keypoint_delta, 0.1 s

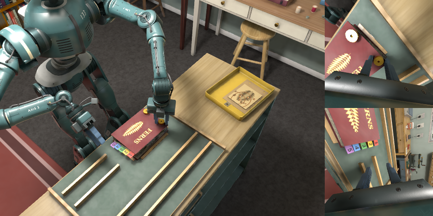R -242 963 644, 61 61 -51, 47 -79 -39, 43. L -5 1011 782, 0 100 1, 99 1 -12, 33. Base. Camera 1085, 0 76 65, 100 0 0

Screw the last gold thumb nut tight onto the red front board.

L500500500467500504533500496 B500500500
